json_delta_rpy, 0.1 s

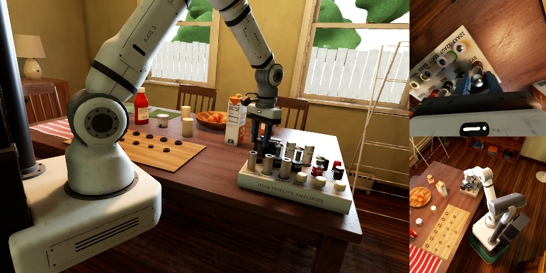R 560 -94 128, 0 0 -100, 11 99 0, 40. Base. Camera -117 -536 400, 65 69 -32, 74 -67 6

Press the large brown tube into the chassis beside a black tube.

{"arm": {"position": {"x": 0.4, "y": -0.2, "z": 3.9}}}
